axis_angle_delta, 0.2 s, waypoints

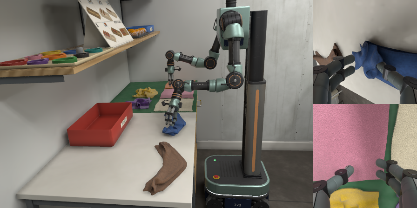R 483 -234 107, 0 0 -100, -1 100 0, 40, tips 0 -29 146, 12 28 147, -12 28 147. L 418 448 50, 19 62 -76, -22 -73 -64, 40, tips 0 31 146, 12 -26 146, -12 -26 146. Base. Camera 234 1766 630, 18 -93 -32, -98 -17 -7

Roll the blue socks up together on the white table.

right position: 0.0 0.0 0.0; gripper: 3.9; thumb: 0.0 0.0 0.0; index: 0.0 0.0 0.0; middle: 0.0 -0.1 0.0
left position: -0.1 -0.3 1.0; rotation: -0.96 0.27 0.00 7.9; gripper: 3.7; thumb: 0.0 -0.3 -0.1; index: 0.0 -0.1 0.0; middle: 0.0 -0.1 0.0
base: 0.0 0.0 0.0
